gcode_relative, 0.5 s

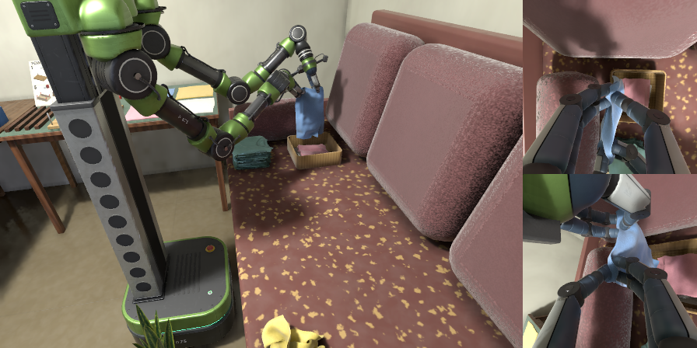R 653 292 1001, 64 51 -57, 21 -83 -52, 0, tips 0 -4 146, 12 13 148, -12 12 146. L 734 294 995, 36 9 -93, -4 -99 -11, 0, tips 0 10 144, 12 -3 146, -12 -4 147. Base. Camera 322 -1043 1454, 9 83 -55, 99 -14 -5

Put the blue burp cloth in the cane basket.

T1 G91 G1 X0.1 Y2.1 Z-0.4 A0.2 B0.0 C0.1 S0.0
T2 G91 G1 X-0.1 Y2.5 Z0.3
